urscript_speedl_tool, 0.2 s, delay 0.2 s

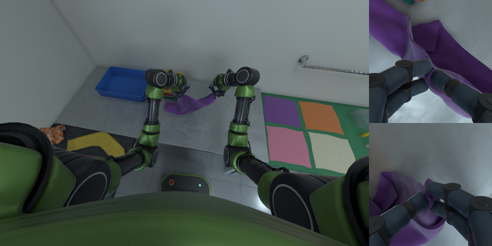R 183 574 505, -4 95 30, 90 17 -40, 0, tips 0 -10 145, 12 5 147, -12 6 146. L -14 568 496, 17 94 29, 90 -27 34, 0, tips 0 8 143, 12 -8 145, -12 -8 144. Base. Head 5 62. Camera 784, 0 88 47, 100 0 0

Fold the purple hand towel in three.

speedl(in_tool([0.052, -0.038, -0.187, 0.16, 0.27, 0.25]), a=5) # right
rq_move(255) # right
set_thumb([0.000, 0.000, 0.000]) # right
set_index([0.000, 0.000, 0.000]) # right
set_middle([0.000, 0.000, 0.000]) # right
speedl(in_tool([0.047, 0.019, -0.118, -0.09, 0.24, -0.13]), a=5) # left
rq_move(255) # left
set_thumb([0.000, 0.000, 0.000]) # left
set_index([0.000, 0.000, 0.000]) # left
set_middle([0.000, 0.000, 0.000]) # left
set_base([0.000, 0.000, 0.00])
set_head([0.00, 0.00])
